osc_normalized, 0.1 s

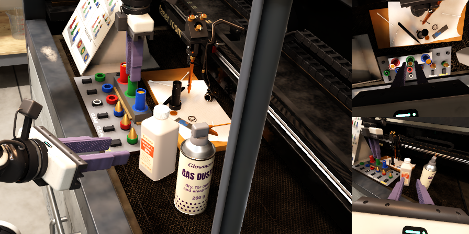R 472 -70 141, 64 67 -37, 72 -69 0, 41. L 475 296 98, 0 0 -100, 39 -92 0, 27. Base. Camera 559 -793 726, 2 82 -57, 100 3 8

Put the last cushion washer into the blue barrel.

[0.000, 0.000, 0.000, 0.000, 0.000, 0.000, 0.35, 0.000, 0.000, 0.025, 0.000, 0.000, 0.000, 0.58, 0.000, 0.000, 0.000]
